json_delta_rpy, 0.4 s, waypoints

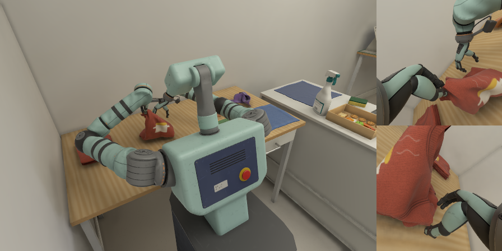R 670 -39 858, 0 0 -100, 30 95 0, 56, tips 12 5 104, 18 73 105, 3 74 105. L 560 82 987, 20 -2 -98, -97 13 -20, 0, tips 12 -31 105, 18 -42 106, 3 -39 106. Base. Camera -399 338 1523, 74 -38 -55, -48 -88 -4

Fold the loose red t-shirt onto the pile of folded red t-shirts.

{"right": {"position": {"x": -3.2, "y": 1.7, "z": -36.2}, "rotation": {"roll": 0.1, "pitch": 0.0, "yaw": 0.0}, "thumb": {"thumb_x": 0.1, "thumb_y": -0.3, "thumb_z": 0.0}, "index": {"index_x": 0.0, "index_y": 0.2, "index_z": 0.0}, "middle": {"middle_x": 0.0, "middle_y": 0.2, "middle_z": 0.0}}, "left": {"position": {"x": 0.0, "y": -0.1, "z": 0.1}, "thumb": {"thumb_x": 5.2, "thumb_y": -35.7, "thumb_z": -19.2}, "index": {"index_x": -3.6, "index_y": 24.8, "index_z": -14.0}, "middle": {"middle_x": 2.1, "middle_y": 13.0, "middle_z": -8.3}}, "base": {"forward": -0.2, "left": -0.1, "turn_left": 0.0}}
